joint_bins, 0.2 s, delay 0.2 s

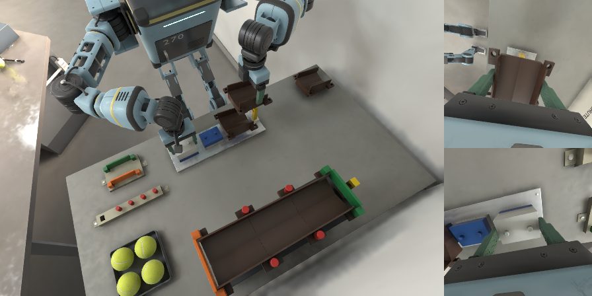R joints 120 40 -92 94 -91 88 -126, 552 -209 68, 0 0 -100, 0 -100 0, 79. L joints 133 21 -88 85 -79 97 154, 541 83 192, -1 1 -100, 100 -1 -1, 88. Torso joints 357. Base. Camera 988 -211 794, -44 15 -89, 45 89 -7

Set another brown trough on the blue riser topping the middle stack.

128 128 128 128 128 129 128 225 128 128 128 128 128 128 128 180 128 128 128 128
